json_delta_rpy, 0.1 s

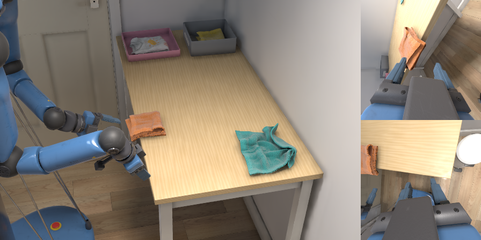R 441 -203 71, 37 33 -87, 31 -92 -23, 50. L 372 72 28, 86 14 -49, -44 -27 -85, 74. Base. Camera 333 -1316 1093, 17 79 -60, 98 -21 0

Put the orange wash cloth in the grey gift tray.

{"left": {"position": {"x": 2.4, "y": 0.1, "z": -3.0}, "rotation": {"roll": 1.3, "pitch": -1.3, "yaw": -2.3}}}
